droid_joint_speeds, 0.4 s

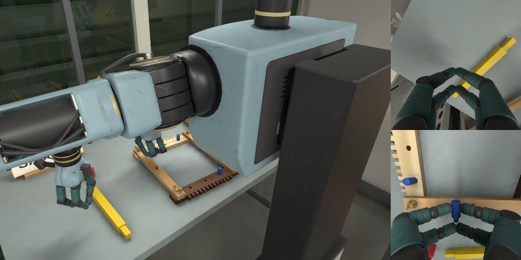R joints 49 2 -70 73 -135 92 65, 444 43 64, 0 0 -100, -100 5 0, 10, tips 19 -13 109, 19 13 108, -19 7 108, -19 -6 108. L joints 72 85 -101 127 -109 68 -5, 335 325 107, 0 -1 -100, 64 -77 1, 0, tips 19 6 131, 19 -7 131, -19 -7 130, -19 6 130. Torso joints 801. Base. Camera -270 458 641, 65 -56 -50, -65 -76 1

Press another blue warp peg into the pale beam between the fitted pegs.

[-0.03, -0.06, -0.04, -0.16, -0.03, -0.12, -0.02, 1.00, 0.000, 0.000, 0.000, 0.000, 0.000, 0.000, 0.000, 0.000, 0.000, 0.000, 0.000, 0.000, 0.00, 0.00, 0.00, 0.00, 0.00, 0.00, 0.00, 1.00, 0.000, 0.000, 0.000, 0.000, 0.000, 0.000, 0.000, 0.000, 0.000, 0.000, 0.000, 0.000, 0.000, 0.000, 0.000, 0.000]
